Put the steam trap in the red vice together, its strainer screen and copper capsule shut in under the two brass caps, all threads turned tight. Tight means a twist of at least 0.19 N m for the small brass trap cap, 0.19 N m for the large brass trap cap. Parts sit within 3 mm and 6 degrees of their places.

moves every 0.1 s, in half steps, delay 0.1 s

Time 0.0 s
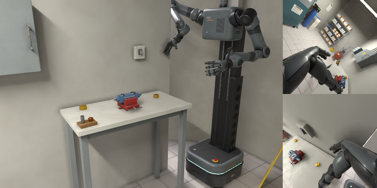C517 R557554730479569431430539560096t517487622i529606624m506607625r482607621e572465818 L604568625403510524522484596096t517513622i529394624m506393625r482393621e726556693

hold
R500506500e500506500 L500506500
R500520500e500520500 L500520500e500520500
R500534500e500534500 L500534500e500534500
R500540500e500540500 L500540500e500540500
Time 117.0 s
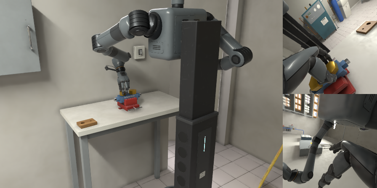C517 R536547631407511534468433433096t517487622i529606623m506607625r482607621e629545559 L465612635500600500439500579044t516483624i526423624m506423624r487460565e439528577

L498500499500390500500r500500501
L499500497500390500500
L499500497500390500500e461490404
L499498497502394501500
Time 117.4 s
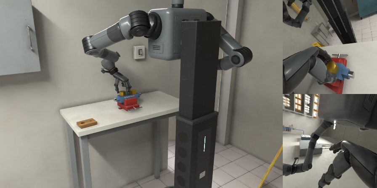C517 R535547631406511534468433433096t517487622i529606623m506607625r482607621e629545559 L464612635500600499400500506044t517483624i526423624m506423624r487460566e430527559

L499500497502402501500
L500502496502410501500
L503500497503418499500e492496435
L503500499503424499500e506524434
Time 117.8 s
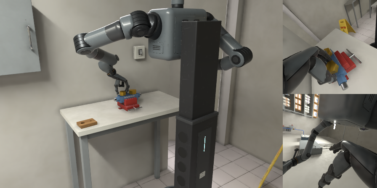C517 R535547631406511534468433433096t517487622i529606623m506607625r482607621e629545559 L464612634499600499417498444044t517483624i526423624m506423624r487460566e426524546

L505500498502426501500
L505500498502422501500
L505500498504416501500
L503500497503410503500
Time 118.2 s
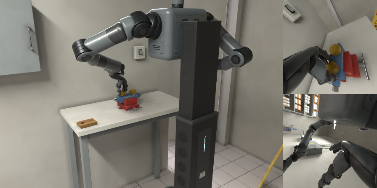C517 R535547631406511534468433433096t517487622i529606623m506607625r482607621e629545559 L464612634500600499463499407044t517483624i526423624m506423624r487460567e430533533

L503498499501400503500
L504498501501392503500
L502500501500388504500
L502500501500388504500
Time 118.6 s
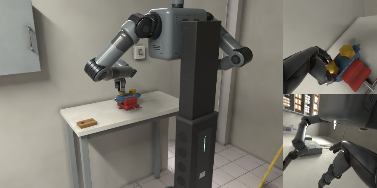C517 R535547631407511534468433433096t517487622i529606623m506607625r482607621e629545559 L465612634501600499546499411044t517483624i526423624m506423624r487460567e453560526

L504498501499390504500e597566562
L506498500499398504500
L506498502499414504500
L504498500499438502500
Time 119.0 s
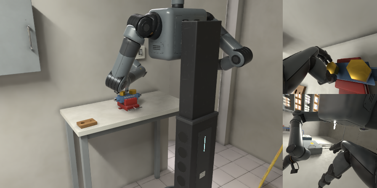C517 R536547631407511534468433433096t517487622i529606623m506607625r482607621e629545559 L465612634501600500593499464044t517483624i526423624m506423624r487460567e469570536

L504496500499470502500
L502498501
hold
hold
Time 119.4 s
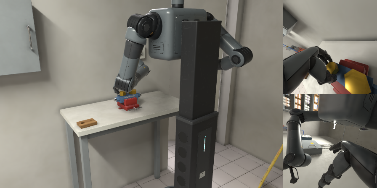C517 R536547631407511534468433433096t517487622i529606623m506607625r482607621e629545559 L465612634500600500600500492044t517483624i526423624m506423624r487460567e476573543

L500500500t500496500i500504500m500504500
L500500500500502500500t500495500m500509500
L500500500500504500500t500495500i500504500m500504500e489498496
L500502500502508501500t500501500i500504500m500504500
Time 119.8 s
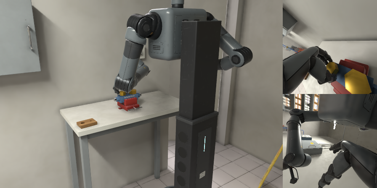C517 R536547631407511534468433433096t517487622i529606623m506607625r482607621e629545559 L465612634500600500600500491038t517481624i526426624m506427624r487460567e476573543

L498500499502528501500i500504500m500499500
L498500499500552500500i500504500
L498500499500580500500t500492499i500502500m500502500e431470440
L498500499501600498500t501478495i499508498m500509497r500500498
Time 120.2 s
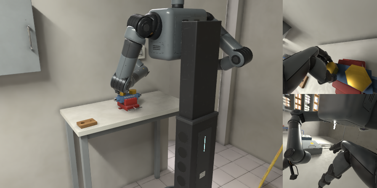C517 R536547631407511534468433433096t517487622i529606623m506607625r482607621e629545559 L465612634499600500592501462037t517482624i526429625m506428624r487460567e466569534

L498500499501610498500t503466490i499515496m500515495r500500497e404436436
L496498499501612498500t503466489i499517495m500515495
L496498500501610498500t502467489i499518495m500515495r500500497e403410474
L497498501501608498500t502470490i499517495m500514495r500500497
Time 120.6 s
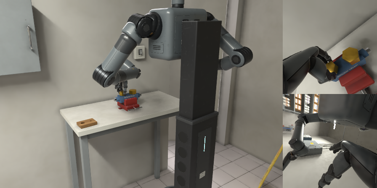C517 R536547631407511534468433433096t517487622i529606623m506607625r482607621e629545559 L465612634499600499534500406030t518477623i526429624m506431624r487460564e445553525

L497498501501600498500t502472492i499516496m500513496r500500497
L497498501501590498500t501476493i499513497m500511496r500500497
L497498501501584498500t501481495i499510498m500509497
L496498500501576498500t501484496i499509498m500508498r500499497
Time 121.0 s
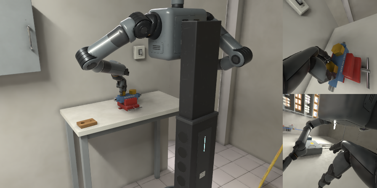C517 R535547631407511534468433433096t517487622i529606623m506607625r482607621e629545559 L465613634499600500461500408031t517477623i526429625m506431624r487460560e429532534

L495498502500572500500t501485497m500507498
L495500502498574499500t500486497
L497498503498580499500t500485496i499511497m500508497r500499499
L497498501500588500500t500483496i499512497m500509497
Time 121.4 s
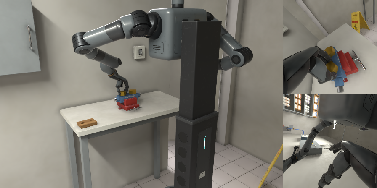C517 R536547631407511534468433433096t517487622i529606623m506607625r482607621e629545559 L465613634499600500418500443031t518477623i526428625m506430624r487459557e426523548

L499498502501596498500t500482496m500510497r500499499
L499498504498606499500t500480495i499513497
L499498502498610499500
L499498502498612499500m500511496e542500595
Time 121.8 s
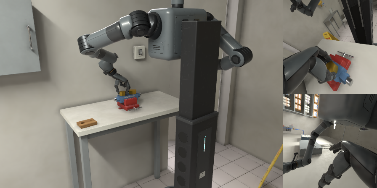C517 R535547631407511534468433433096t517487622i529606623m506607625r482607621e629545559 L465613634500600501401500515031t517477623i526429625m506430624r486458556e432528565

L501498503499612502500
L501498503499612502500
L502498501499612502500e541490567
L502498501499612502500
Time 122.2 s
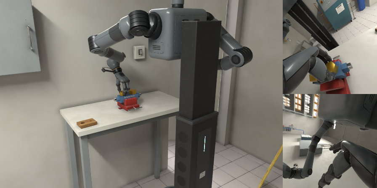C517 R535547631407511534468433433096t517487622i529606623m506607625r482607621e629545559 L465613634501600500446500584031t517477623i526429625m506430624r486458556e441526581

L502498501499612502500
L502498501499610502500t502481495i499512497e515480527
L502498501501596503500
L502498501502576501500
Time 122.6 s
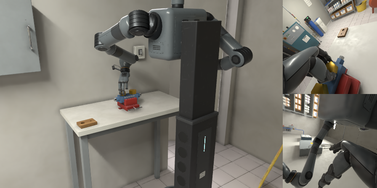C517 R536547631407511534468433433096t517487622i529606623m506607625r482607621e629545559 L465613634500600500525500597031t517477623i526429625m506431624r486458556e445523587

L500498500500546500500
L502498501499518502500t501482496i499511497m500509497
Lt501486497i499509498m500507498
L501498503500500500500
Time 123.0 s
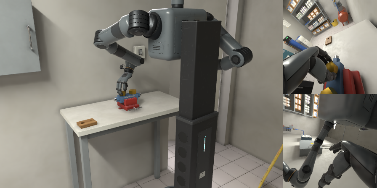C517 R535547631407511534468433433096t517487622i529606623m506607625r482607621e629545559 L465613634500600500552500586031t517478623i526429624m506431624r486458556e444522588

Lt501485497
Lt501486497i499509498
Lt500494499i500504499m500503499
Lt500501500i500499500m500499500
L500498500500502500500t500501500i500499500m500499500
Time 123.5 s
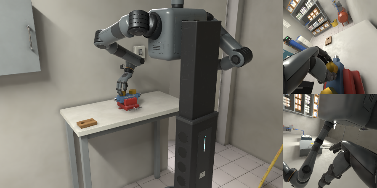C517 R535547631407511534468433433096t517487622i529606623m506607625r482607621e629545559 L465613634500600500551500586032t517478624i526428625m506430624r486458556e444522588

L500498500500500500500t500502500i500499500m500499500
L500498500500478500500t500502500i500498500m500498500
L500500500500450500500t500504500i500496500m500495500r500500501
L499500502500424500500i500495500m500495500r500501505
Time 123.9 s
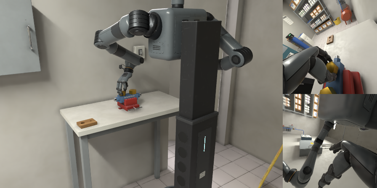C517 R536547631407511534468433433096t517487622i529606623m506607625r482607621e629545559 L465612634500600500541500591037t517481624i526426625m506427625r486458556e444522587

L499500502498404499500i500498500e498516489
L498500499498396499500r500501505
L498502499500394500500r500501505
L498502499500394500500r500501505e469510456
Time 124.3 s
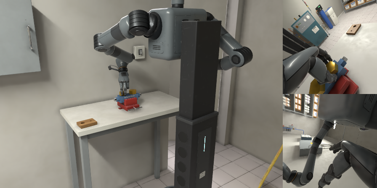C517 R536547631407511534468433433096t517487622i529606623m506607625r482607621e629545559 L465612635500600500470500595044t517483624i526423625m506423625r487459562e444526585

L496500499500394500500
L496498499500394500500
L498500499501394498500e457498420
L498500499501394498500
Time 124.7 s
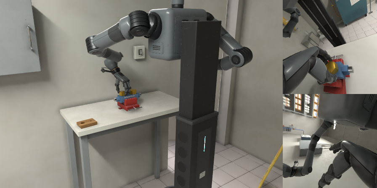C517 R535547631407511534468433433096t517487622i529606623m506607625r482607621e629545559 L465613635500600500406500534044t517484624i526423625m506423625r487460566e434527568

L499500497500394500500
L499500497502396501500e468484409
L499500497502398501500
L501500496503410499500
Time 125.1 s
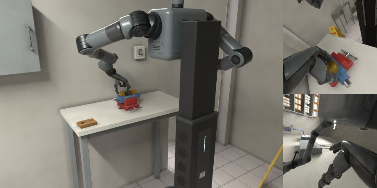C517 R535547631406511534468433433096t517487622i529606623m506607625r482607621e629545559 L464613635499600499406499465044t517484624i526423625m506423625r487460566e428526554

L503500497503426499500
L503500499503454499500
L504498500
L503500499
